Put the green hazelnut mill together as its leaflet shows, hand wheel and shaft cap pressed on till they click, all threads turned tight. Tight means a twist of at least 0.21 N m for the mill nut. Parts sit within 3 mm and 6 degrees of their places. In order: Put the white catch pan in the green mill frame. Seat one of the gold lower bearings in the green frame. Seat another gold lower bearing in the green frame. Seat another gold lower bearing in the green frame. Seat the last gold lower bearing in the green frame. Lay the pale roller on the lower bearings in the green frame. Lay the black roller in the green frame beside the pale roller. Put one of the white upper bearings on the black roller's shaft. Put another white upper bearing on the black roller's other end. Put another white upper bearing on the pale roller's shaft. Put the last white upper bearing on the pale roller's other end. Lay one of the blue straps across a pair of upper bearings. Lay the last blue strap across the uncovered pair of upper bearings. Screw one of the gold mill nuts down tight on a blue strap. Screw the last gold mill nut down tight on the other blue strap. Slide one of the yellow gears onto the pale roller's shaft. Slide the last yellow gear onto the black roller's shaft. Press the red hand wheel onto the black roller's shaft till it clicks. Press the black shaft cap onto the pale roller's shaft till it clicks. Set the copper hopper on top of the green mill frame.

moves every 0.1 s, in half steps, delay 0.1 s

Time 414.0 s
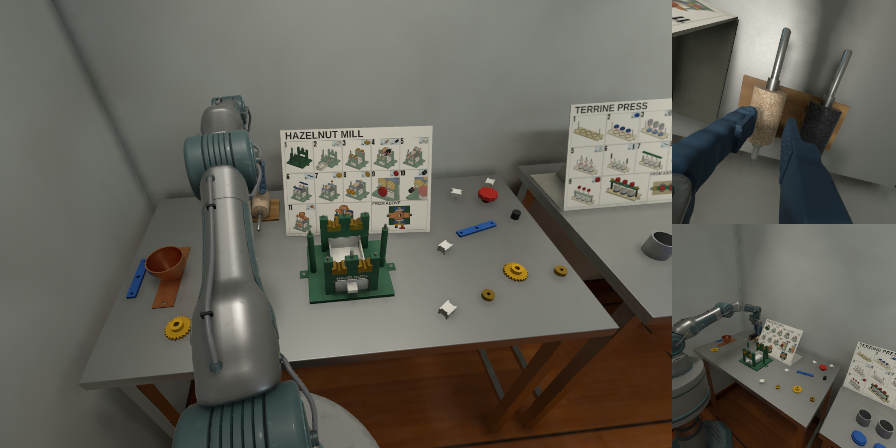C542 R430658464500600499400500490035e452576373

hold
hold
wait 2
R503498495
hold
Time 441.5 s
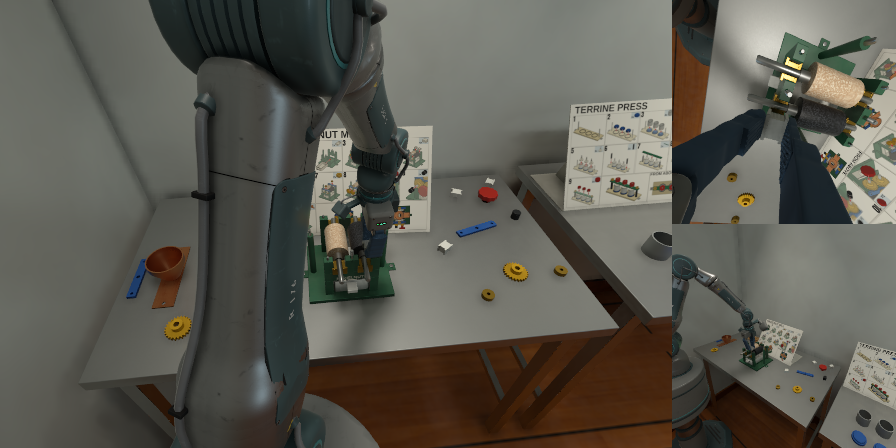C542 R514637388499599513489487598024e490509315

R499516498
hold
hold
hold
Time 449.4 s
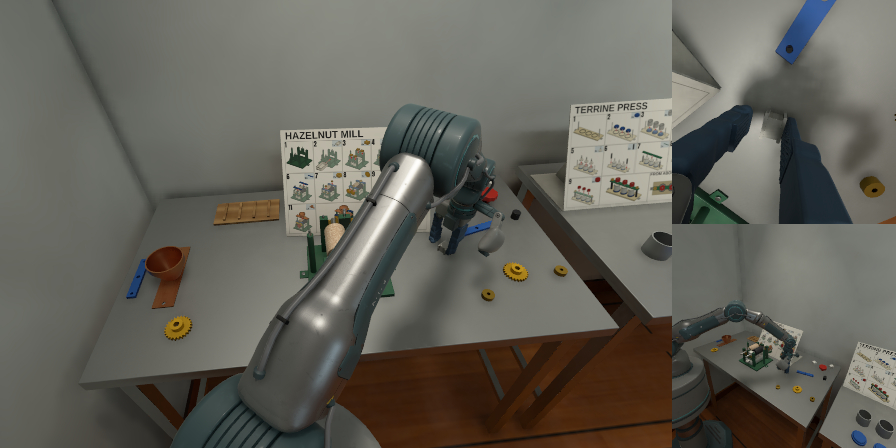C542 R574676418499600500564501423040e528559353

hold
R499498498500500500460
hold
hold
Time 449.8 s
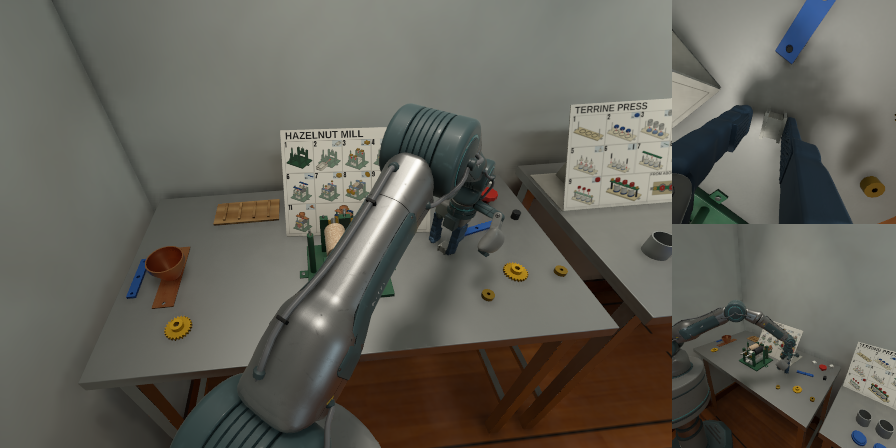C542 R574676418499600500564501423028e529559353

hold
hold
hold
R493484498500502500500
R480466499499504498500
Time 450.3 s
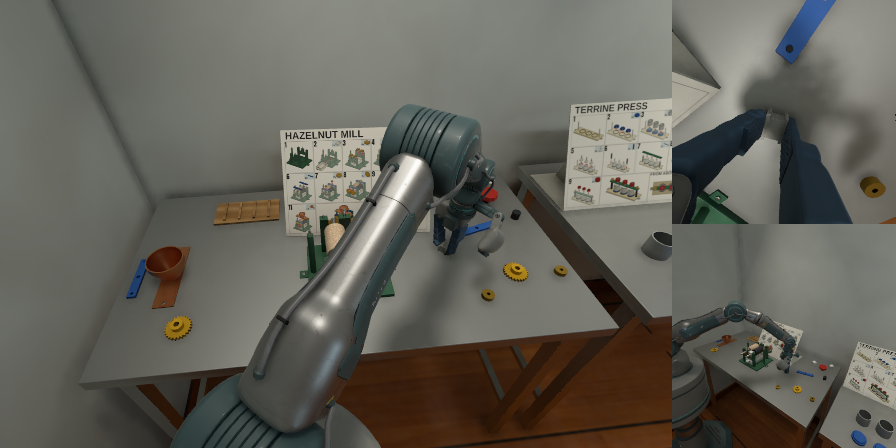C542 R574676418499600500564501423024e529559353

R459448499497510497500
R436440500496516498500
R418438500496520498500
R415438500494522500500
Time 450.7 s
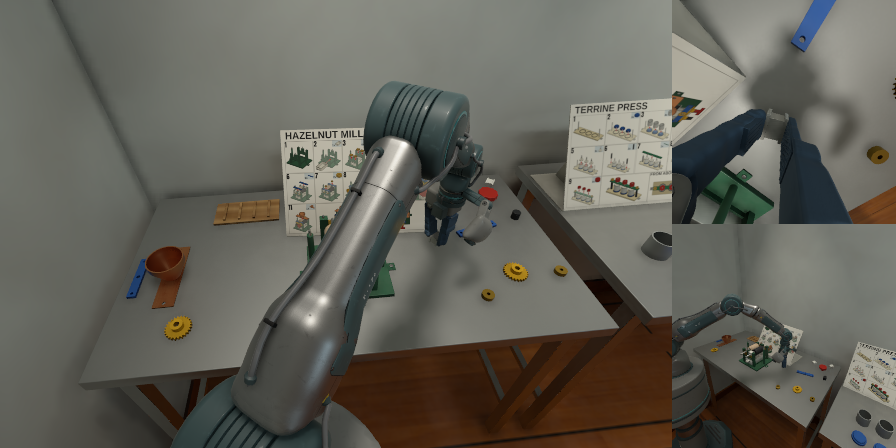C542 R565666418501600499557499418024e523551352

R414436499493522498500
R415436500493522498500
R412438500494524500500
R412438500494524500500
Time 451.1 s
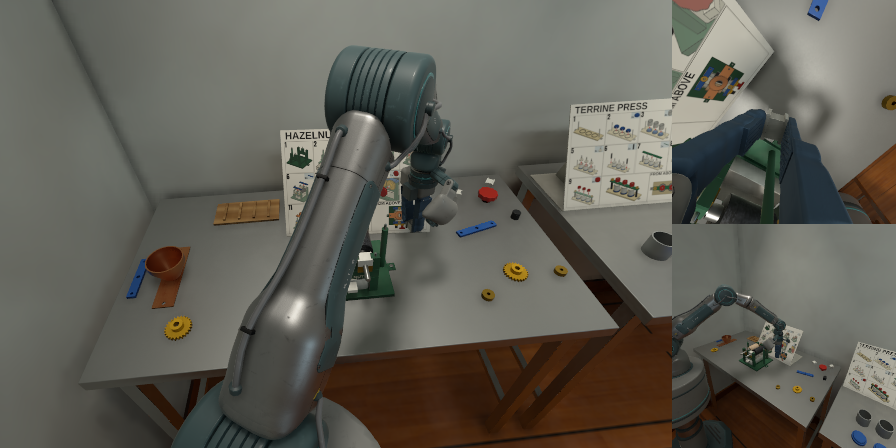C542 R547653419502600495543494410024e511540350

R412438500496522498500
R412438500496522498500
R409444500494522500500
R406452500493524498500
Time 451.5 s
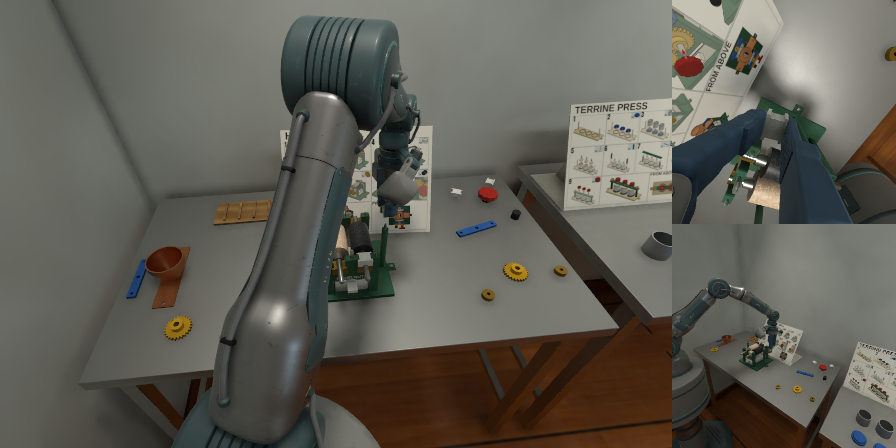C542 R529641419503600491527491404024e500532346

R412468500493524498500
R425488499496520498500
R446510499497514500500
R472524498
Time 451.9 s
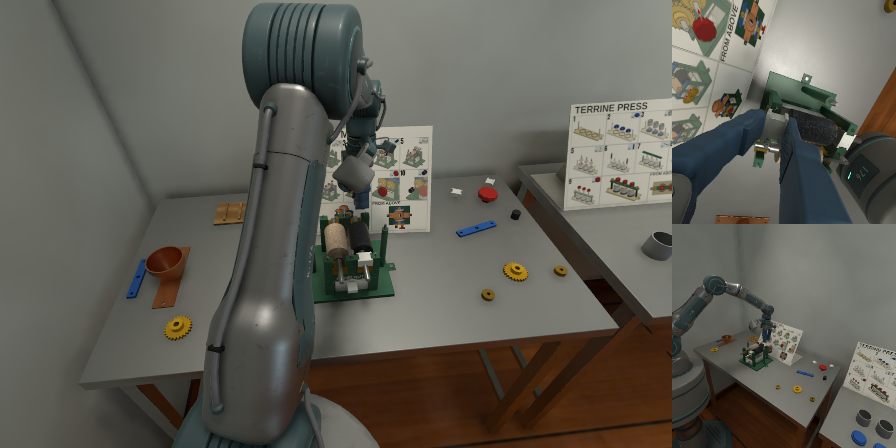C542 R511637419503599487510486401024e491529346

R489524499
R499512498
hold
hold
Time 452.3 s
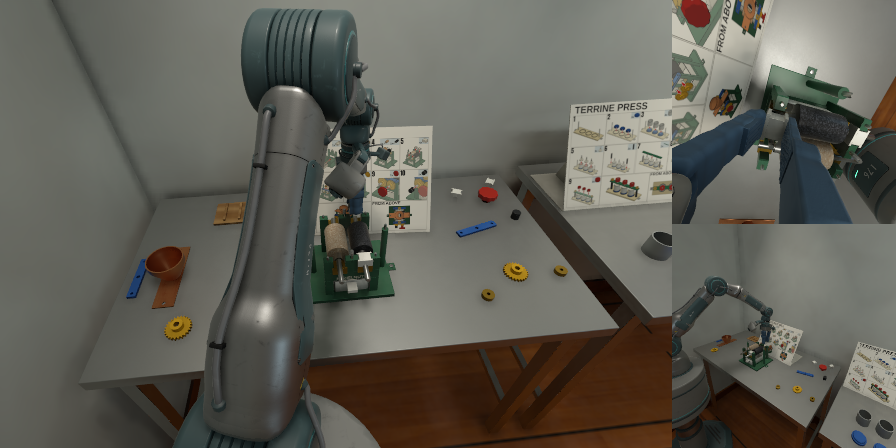C542 R510641420502599486510486401024e490530347

hold
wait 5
R499504498500502503500
R497510500500502506500
R499512498500500506500
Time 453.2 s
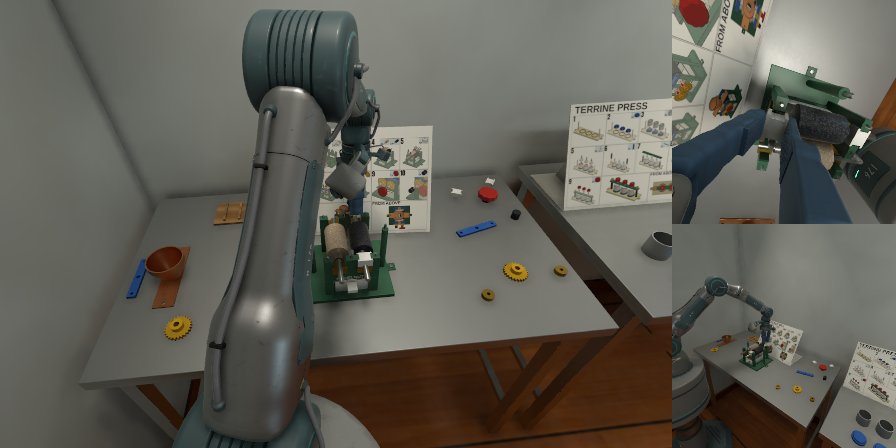C542 R510642420500599486509486401024e491531348

R499506498
R498502494
R498500491503500500500
R499502493508500501500
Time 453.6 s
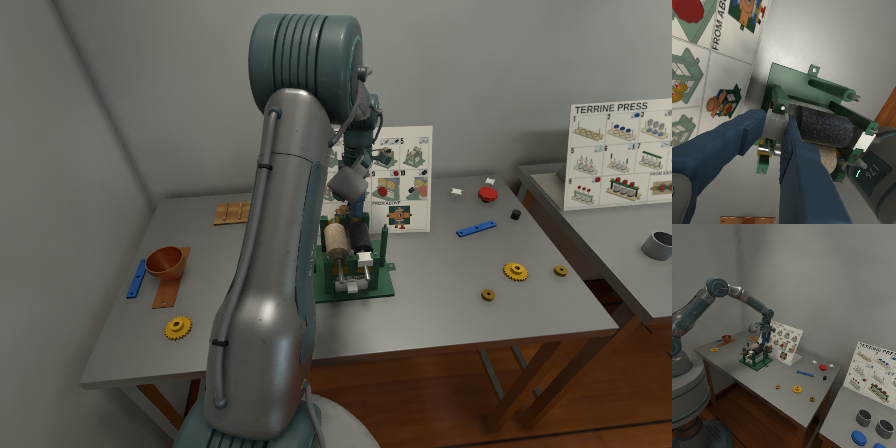C542 R510643419499599486510486401024e492531348

R499506496514500501500
R499510496517502501500
R500512497513502502500
R499514498507500502500
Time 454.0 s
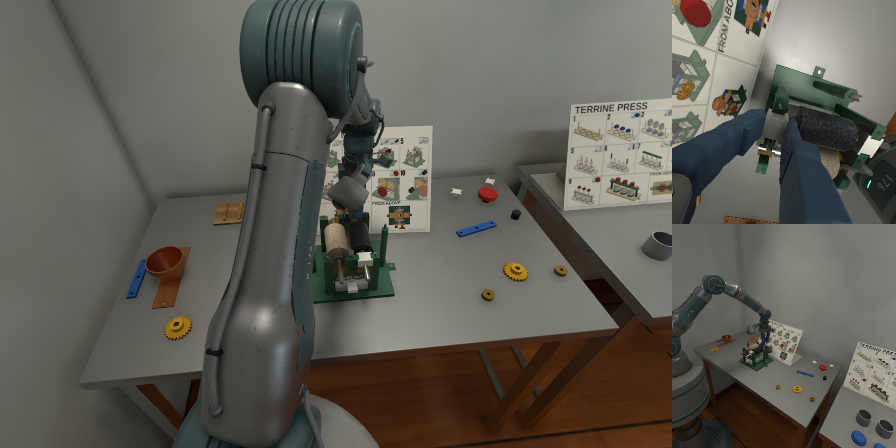C542 R510643419499600497510497400024e492527344

hold
hold
R499506498493500501500
R500498500487500501500
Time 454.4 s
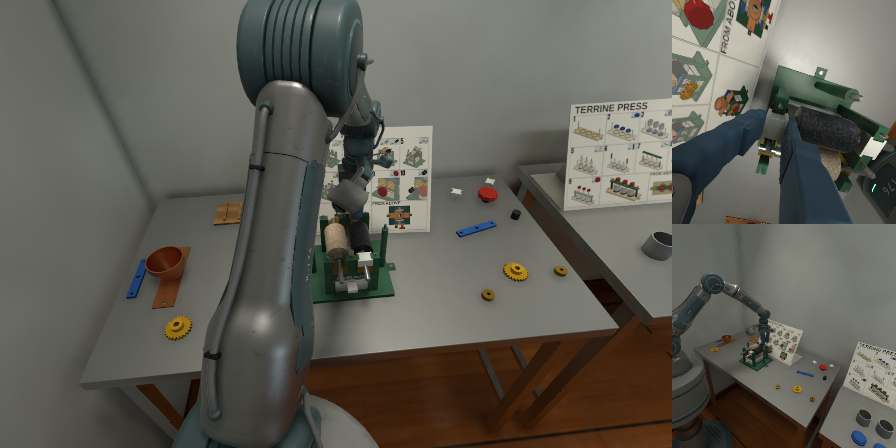C542 R510643419499600499510499400024e492526343

R498494501483500502500
R498490501484500500500
R499488498489500499500
R497492497
